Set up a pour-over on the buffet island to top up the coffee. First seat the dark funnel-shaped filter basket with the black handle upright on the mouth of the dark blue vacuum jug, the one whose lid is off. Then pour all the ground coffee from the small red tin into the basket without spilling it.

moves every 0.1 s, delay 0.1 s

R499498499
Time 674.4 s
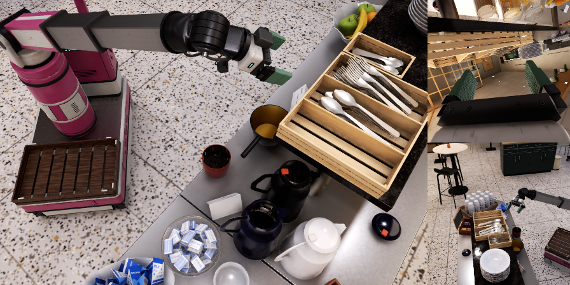C558 R537628387587548508496491599094e475614397

R498501499495498500500
R496507500486494500500
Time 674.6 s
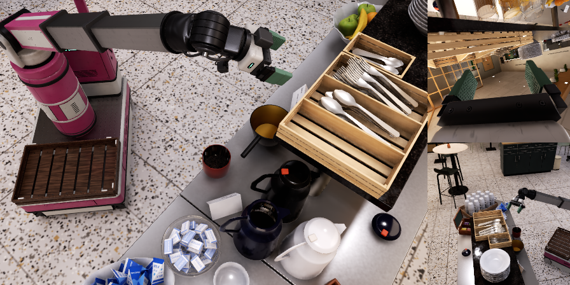C558 R537628387587548508496491600094e475614397

R494514501475490500500
R492519500467486501500
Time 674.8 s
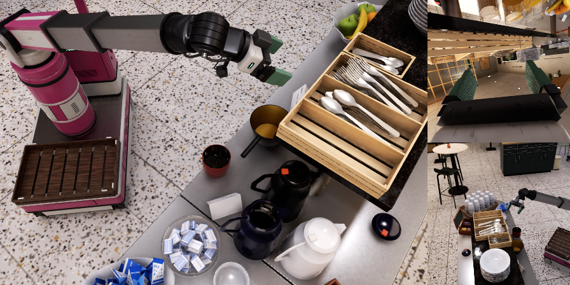C558 R536630387587549506491504600094e475615397

R491523500461483502500
R491524500459481503500
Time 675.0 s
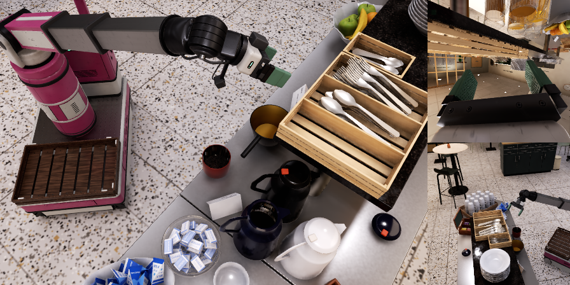C558 R534635388586552503480528594094e474618399

R491525501459480504500
R491524501460480505500
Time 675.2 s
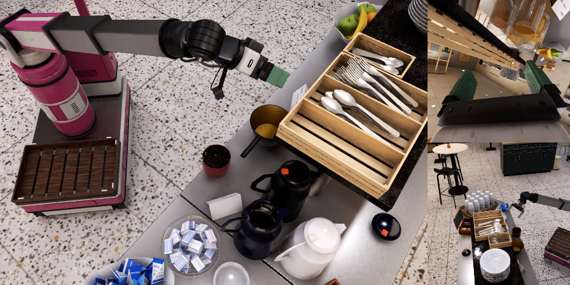C558 R532642388584555498464559572094e472624402

R490524501460479506500
R490524501460479507500
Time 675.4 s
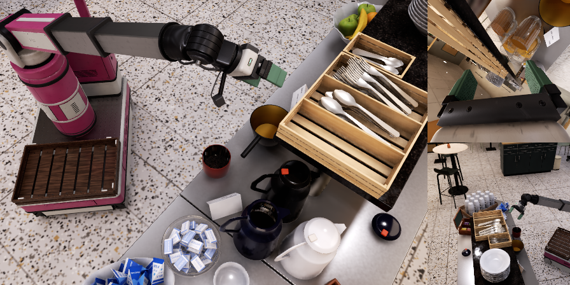C558 R531645388582556495455571554094e472626403

R491525501460478508500
R491525501461477508500
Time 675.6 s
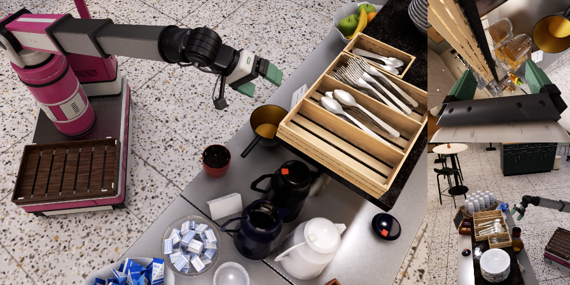C558 R529651388580559491445580524094e471630405

R490524500462477509500
R490524500463476511460
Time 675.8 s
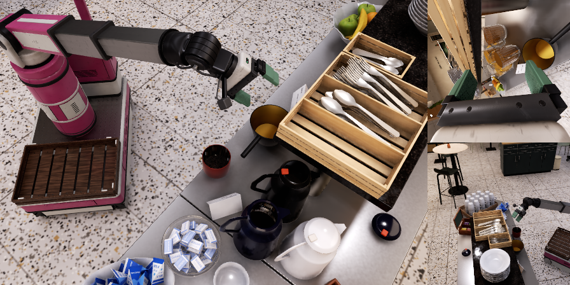C558 R528656389579561487438578492094e470634407

R490524501463476512460
R491525501464475512460
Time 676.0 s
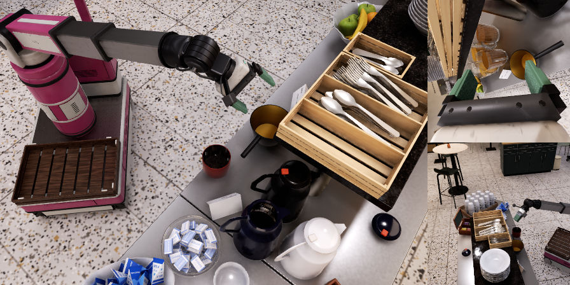C558 R525663389575564483436563455062e469640410

R490525501464474513488
R490524500465474514500
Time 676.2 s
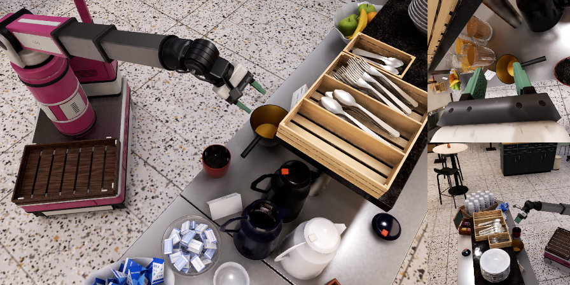C558 R524667389573565481440548436050e468642411

R490524501466473514500
R491525501467472515500
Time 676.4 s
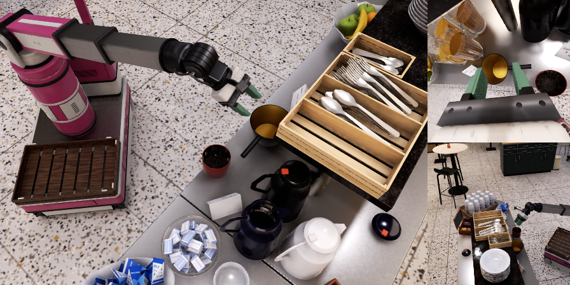C558 R522674389570568477454517413050e467648414

R491525501467472516500
R490525501468472516500
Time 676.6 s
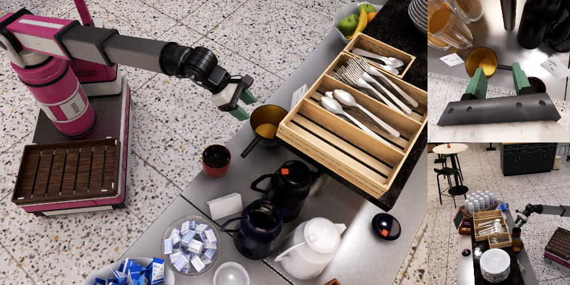C558 R520680390567570474472491404050e467652415

R490525501469471517500
R490525501470470518500
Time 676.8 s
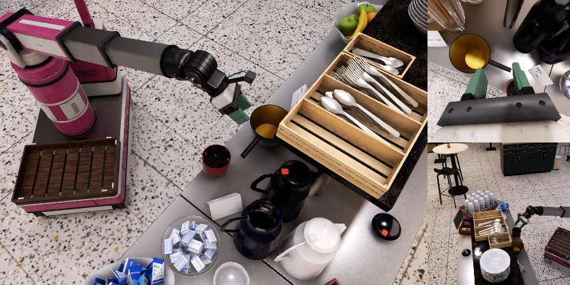C558 R518684390564571472488473404050e467654416

R491526501471470518500
R492528500472469518500
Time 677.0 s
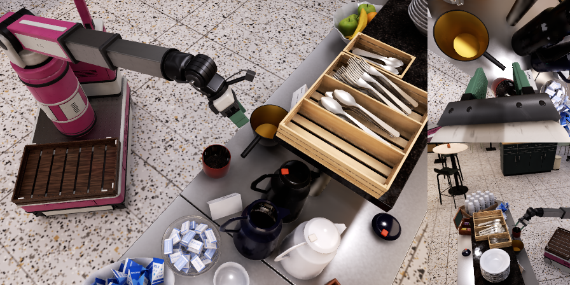C558 R517689390561574470513454412050e467658417

R497531497475471517500
R504536494479475516500
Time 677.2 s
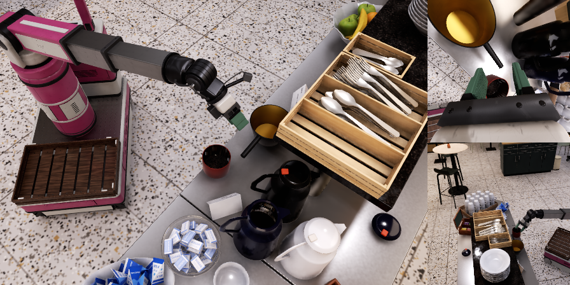C558 R516697390557576469543440433050e467666418

R509533492486484511500
R511525491493493505500
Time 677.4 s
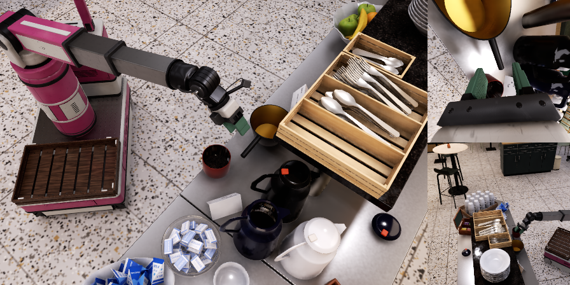C558 R517703389555577468555438444050e468669418

R508513493
R504505497
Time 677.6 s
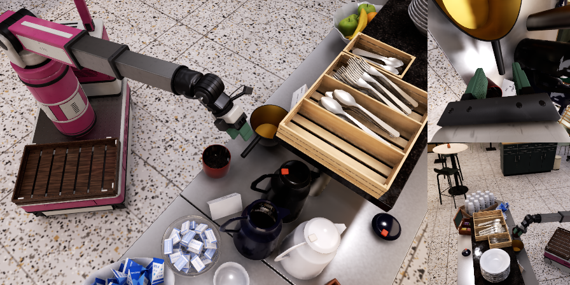C558 R520709387554577466558437449050e472675416

hold
hold
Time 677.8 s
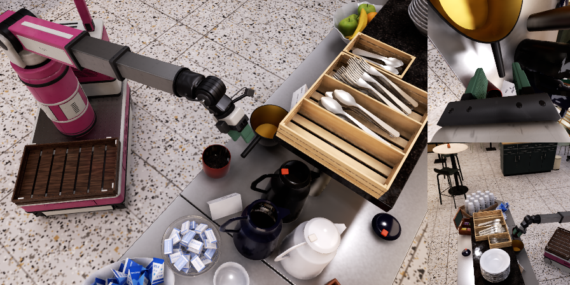C558 R520709387554577466558437448050e473676416

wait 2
R499498499
R498497499
R498497499
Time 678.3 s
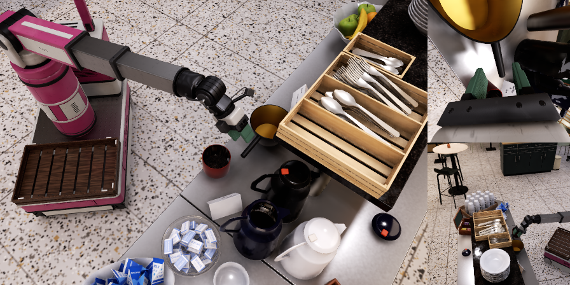C558 R520709387554577466558437448050e473675416

hold
hold
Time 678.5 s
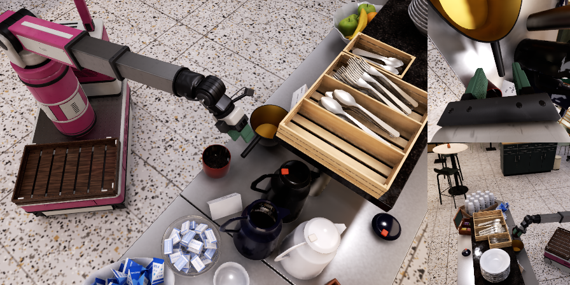C558 R520709387554577466558437448050e472675416

R505506496501499500500
R511514492
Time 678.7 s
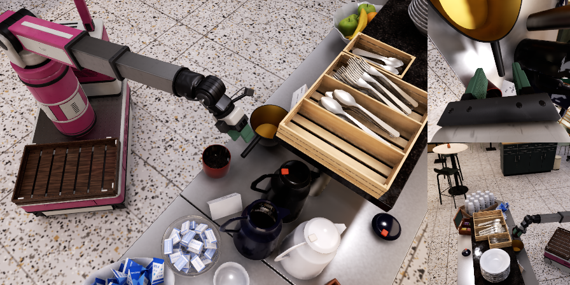C558 R520709387554577466558437448050e472675416

R516521489
R517522489
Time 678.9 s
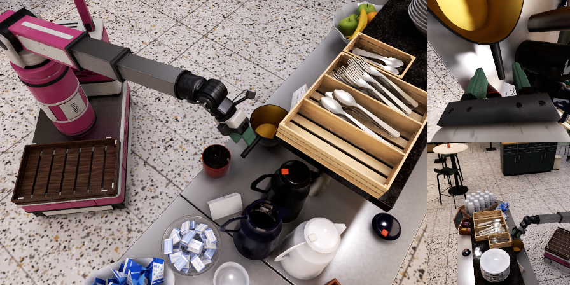C558 R522712385554578468558438448050e475678414

R514519490
R510514493
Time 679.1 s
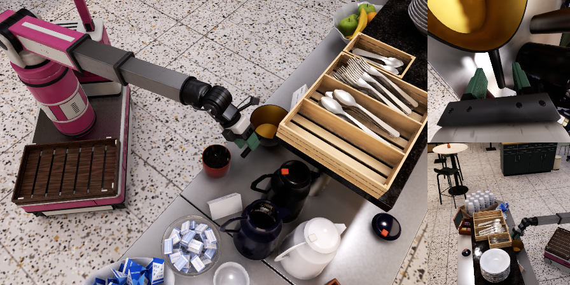C558 R526717383554578468558438448050e478682412

R505506496
hold
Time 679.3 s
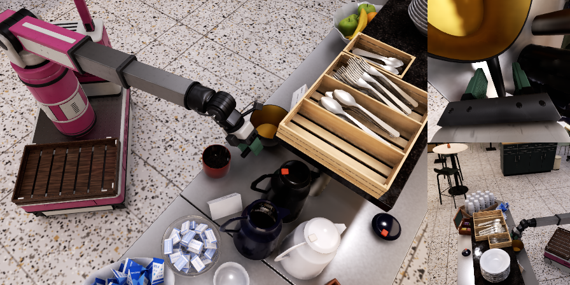C558 R528720381554578468558438448050e481685410

R499499500
R499499500500500499460
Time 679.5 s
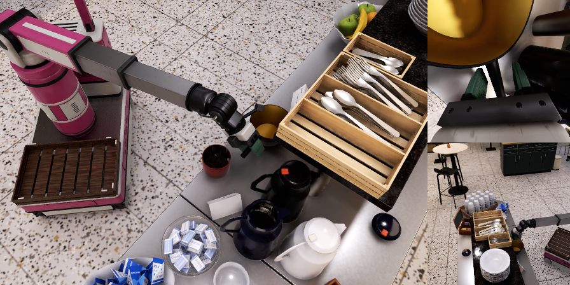C558 R529721381554578468558438448050e481686410

R499499500500500499460
R499498499500500500460
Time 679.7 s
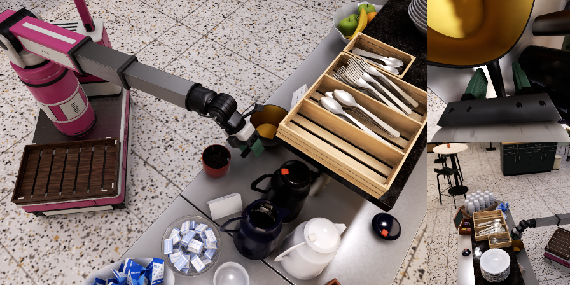C558 R529721381555577468558437448050e481686410

R499498499500500500467
hold
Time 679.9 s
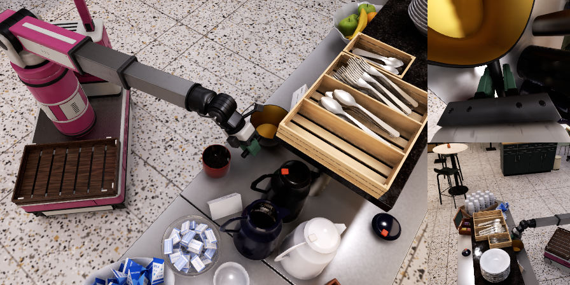C558 R529721381555577468558437448017e481686410

R499498500
hold
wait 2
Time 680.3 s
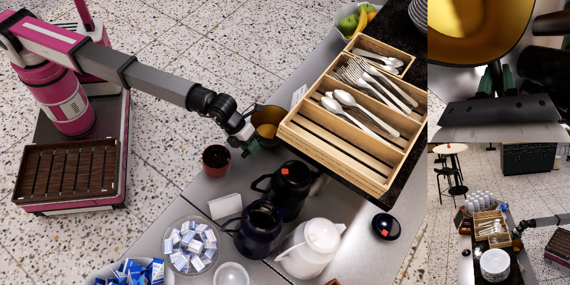C558 R529721381555577467558437448017e481686410

hold
R499487500
R498474499
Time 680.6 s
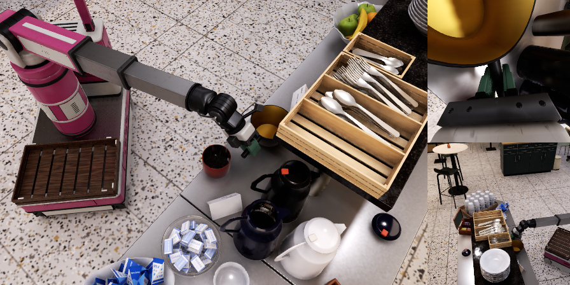C558 R529721381554577467558437448017e481686410

R495461495
R490455488
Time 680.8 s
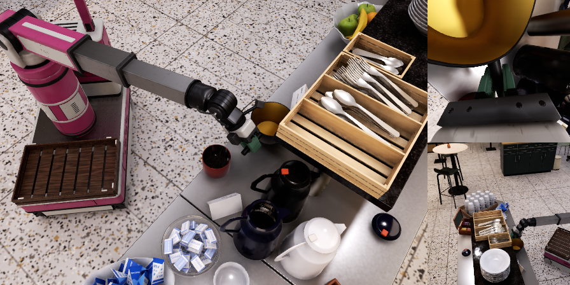C558 R528715381554577467558437448017e481682410

R481457478
R473463470
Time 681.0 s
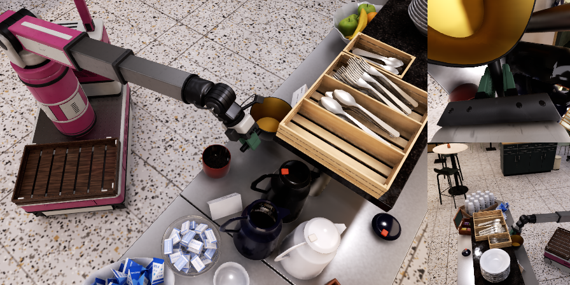C558 R526705378554577467558437448017e479674408

R469470465
R467473462
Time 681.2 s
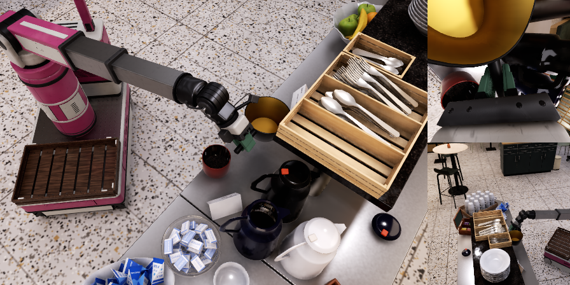C558 R520699371555577467558437448017e475667403

R467476461
R466475462500501500500
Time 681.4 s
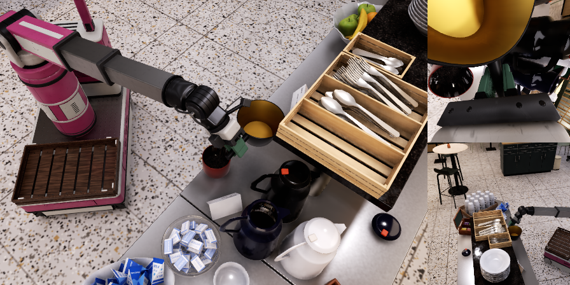C558 R513694363555577468558437448017e469663396

R467474463
R467473463
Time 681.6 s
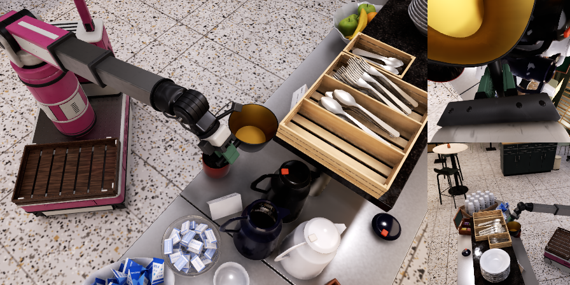C558 R507689356554577467558437448017e463658389

R468470464500501499500
R469467465
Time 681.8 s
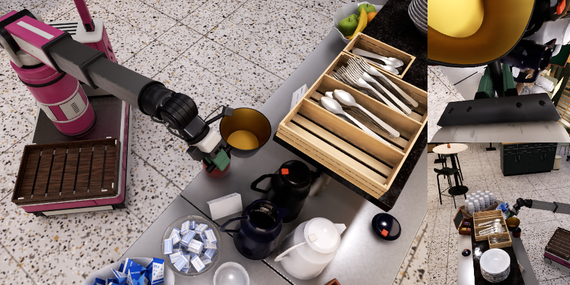C558 R500683348554577467558437448017e457654382

R472466465
R476465464501502500500
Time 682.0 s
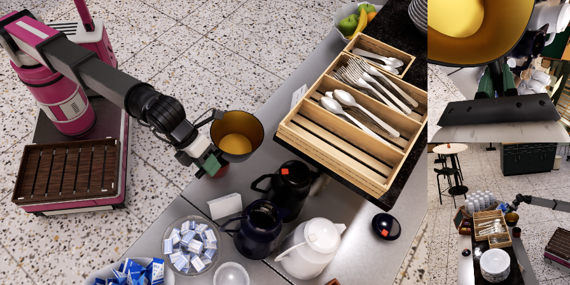C558 R494677341554577466558437448017e451648376

R486468459
R497472455500502500500
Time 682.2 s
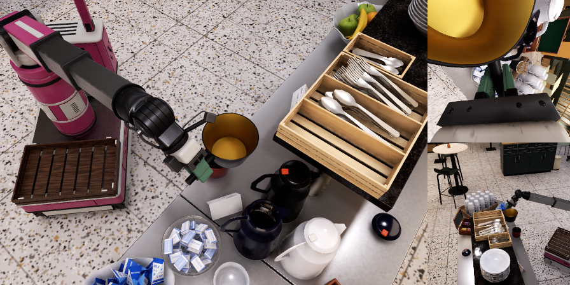C558 R489669331553577466557437447017e447639365

R509477451500502499500
R518482452500502499500
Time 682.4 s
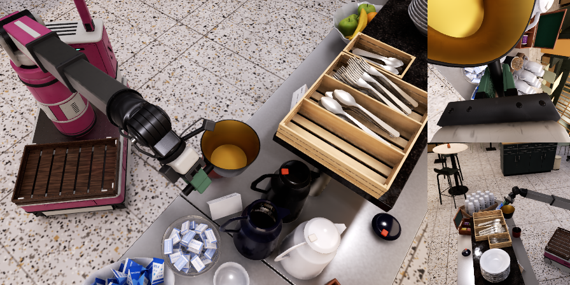C558 R489665324553577465557437446017e447636360

R525488452500502500500
R528490454500502500500
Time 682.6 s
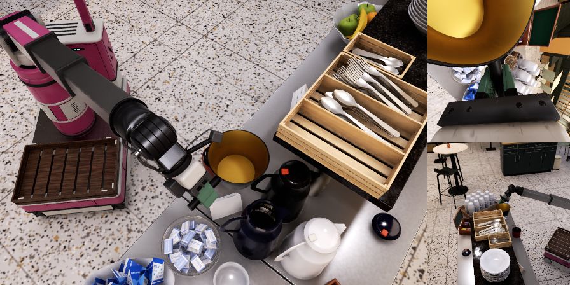C558 R494662314553577465556437446017e451633351

R528491456500502499500
R527492460500502499500
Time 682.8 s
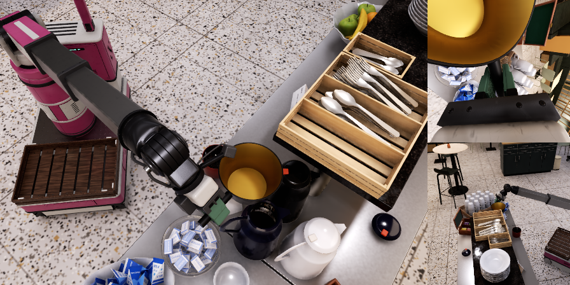C558 R500660304552577464555437445017e458631342

R521493468
R515495477501501499500
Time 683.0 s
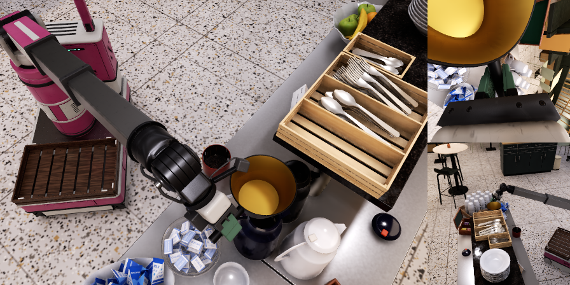C558 R506659296552577463554437444017e463629334

R507497488
hold
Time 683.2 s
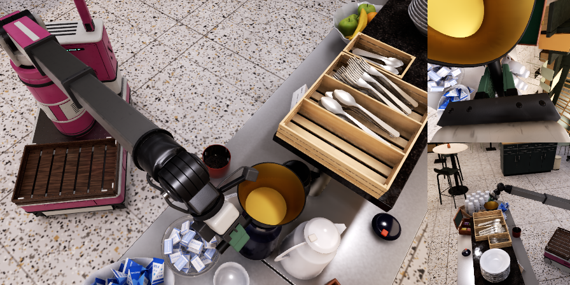C558 R508659292552577463554437444017e467628329

R499498501500500500500
hold
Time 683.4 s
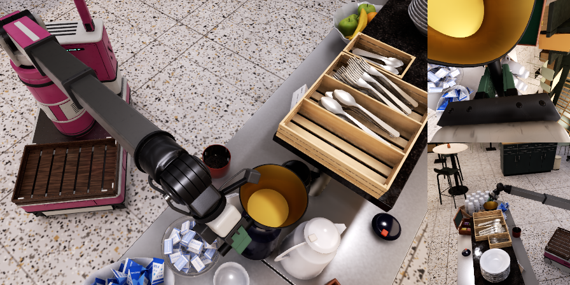C558 R509659292552577463554437444017e468628328

hold
R498507500
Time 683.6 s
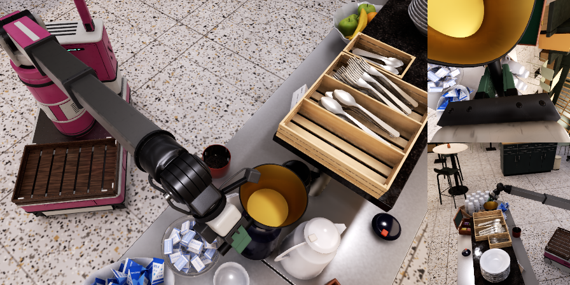C558 R509659292551577463554437444017e468628328

R498516501
R498522501
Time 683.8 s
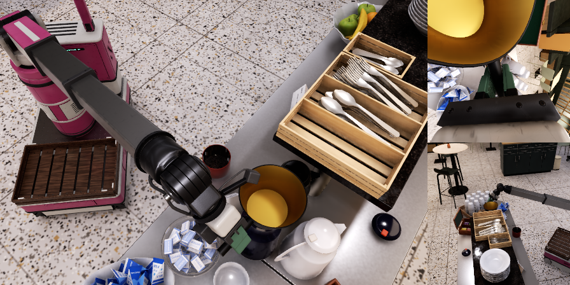C558 R508662292551577463554437444017e468632328

R498521501
R498516500
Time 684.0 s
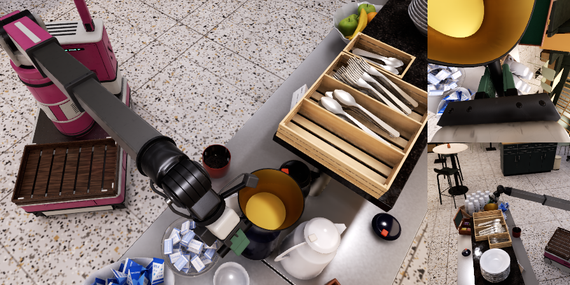C558 R508666292551577463554437444017e468634328

R499510500
R499504500
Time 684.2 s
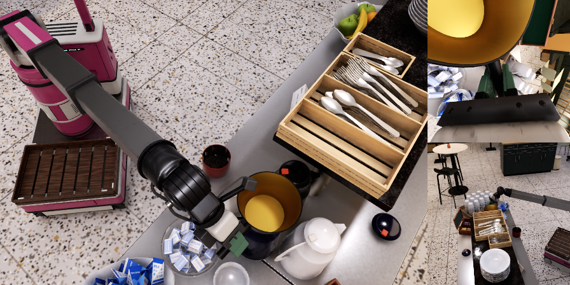C558 R508669292551577463554437444017e467638328

R499501500500500500538
hold
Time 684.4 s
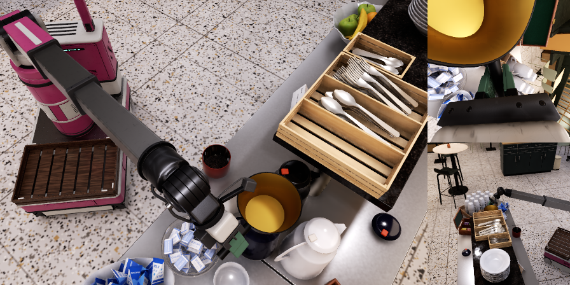C558 R508670292552577463553437443017e467639328

hold
hold
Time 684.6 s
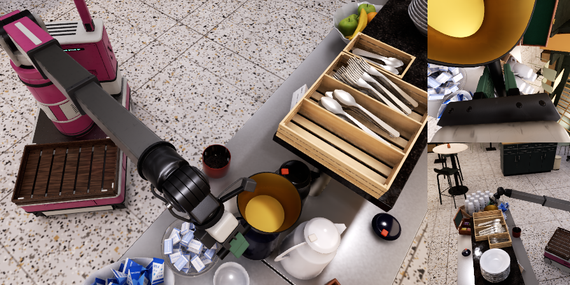C558 R508670292552577463553437444037e467639328

hold
hold
